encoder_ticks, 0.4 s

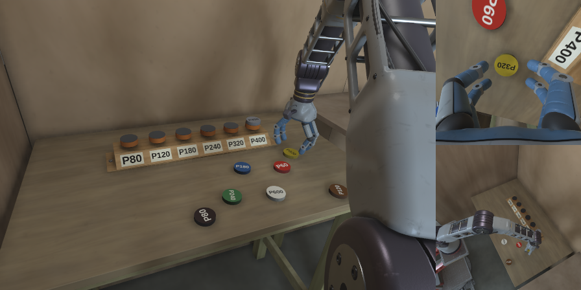R joints 30 49 82 0 49 -56, 834 -330 40, 0 0 -100, 90 43 0, 65, tips 18 -41 147, 18 40 147, -18 41 147, -18 -41 146. Torso joints 439. Camera 223 207 465, 79 -35 -50, -38 -92 6
2394,2602,2986,2052,2603,1411,65,18,-41,147,18,40,147,-18,41,147,-18,-41,146,439

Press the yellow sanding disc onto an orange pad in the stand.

2394,2607,2986,2051,2598,1416,66,18,-41,147,18,40,146,-18,41,147,-18,-41,146,439
